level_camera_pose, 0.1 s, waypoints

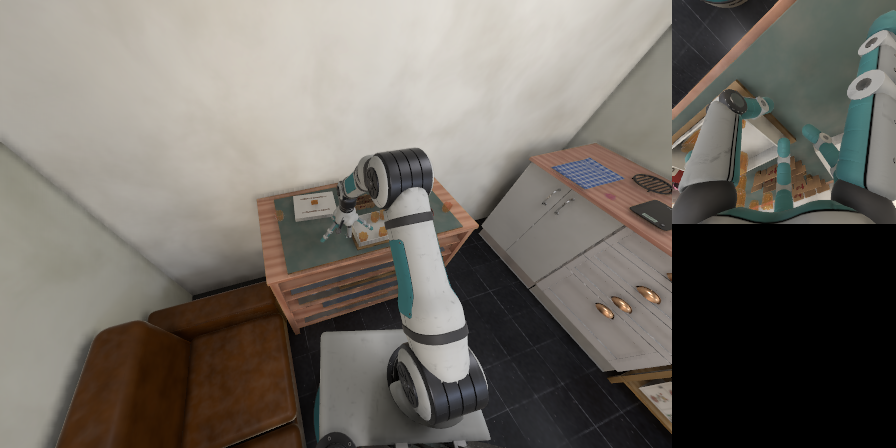R 40 795 629, -2 100 6, -29 -7 95, 49, tips 0 -33 147, 111 -36 131, 19 26 147, -19 26 147, -113 -37 129. Base. Camera 899, 0 77 64, 100 0 0
R510699407498600506471493595049t500500500i500500500m500500500r500500500l500500500 B500500500

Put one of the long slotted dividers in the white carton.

R510699408498600506471494595050i502499498 B537486500
